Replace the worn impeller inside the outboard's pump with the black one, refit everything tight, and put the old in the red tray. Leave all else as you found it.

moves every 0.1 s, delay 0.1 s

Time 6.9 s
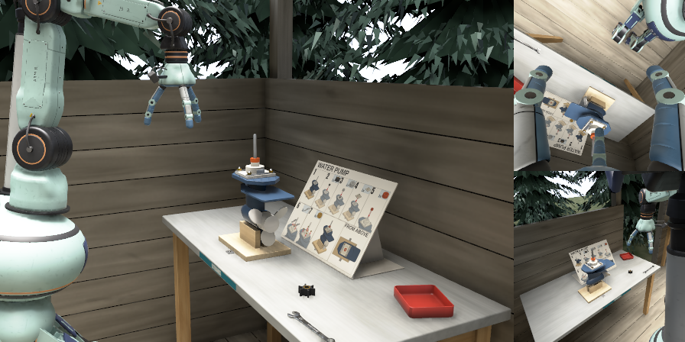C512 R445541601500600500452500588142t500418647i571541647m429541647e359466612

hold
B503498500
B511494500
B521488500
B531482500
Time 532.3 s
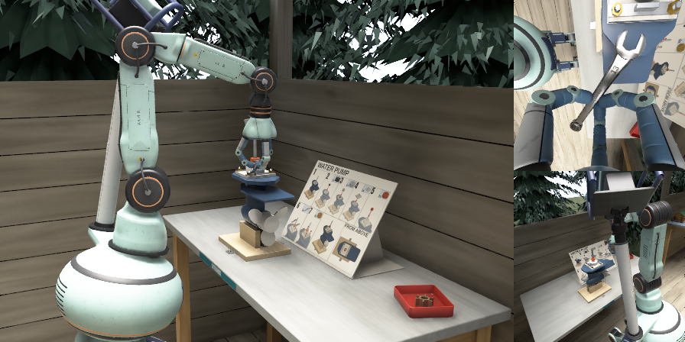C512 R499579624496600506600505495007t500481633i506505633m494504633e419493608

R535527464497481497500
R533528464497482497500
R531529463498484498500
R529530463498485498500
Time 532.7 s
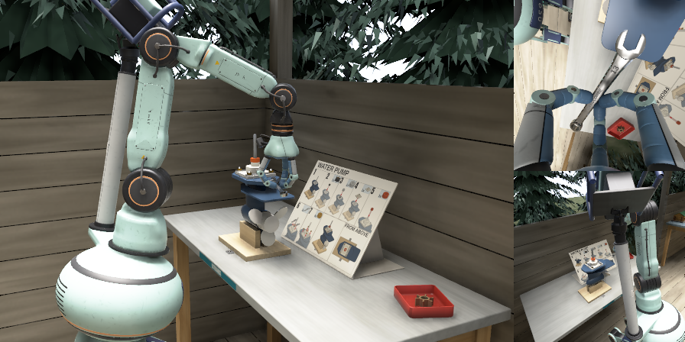C512 R515591609498600503597501524007t500481633i506505633m494504633e435495611

R527532462498487498500
R525533461498489499500
R523533460498492499500
R521534459498495499500
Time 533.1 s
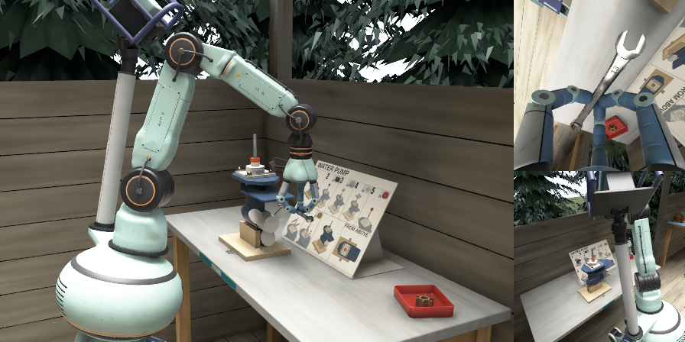C512 R527604592499600501590500543007t500481633i506505633m494504633e453499608

R518534458499497499500
R515535457
R511534457
R508533457
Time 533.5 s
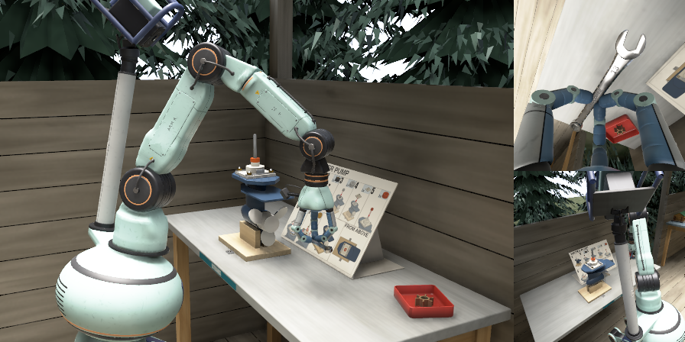C512 R535619574500600501588500547007t500481633i506504633m494504633e469506600

R504533455
R500534454
R496532453
R491530454
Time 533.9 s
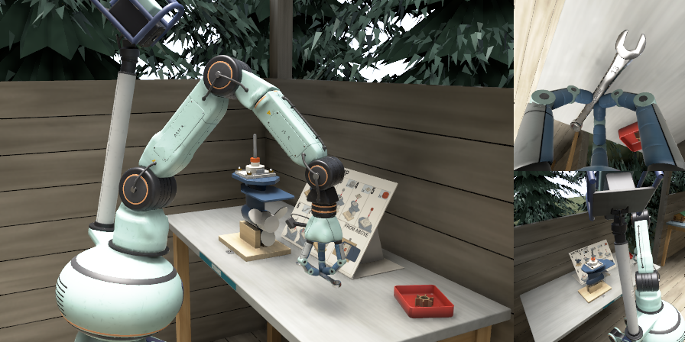C512 R537633554500600501588500547007t500481633i506504633m494504633e480514589

R488529454
R486529458
R489528471
R494526487
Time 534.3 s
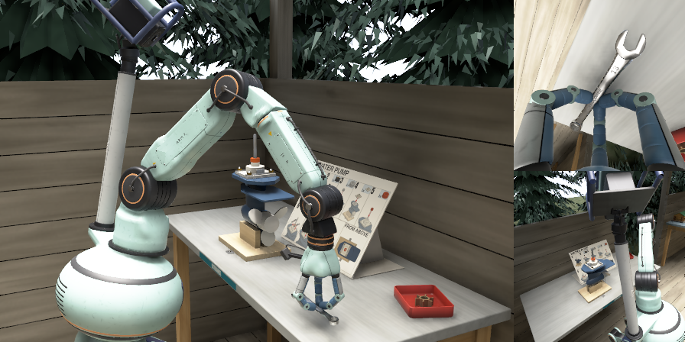C512 R532647533500600501588500547007t500481633i506504633m494504633e486524574

R498520496
R500512499
R500505500
hold
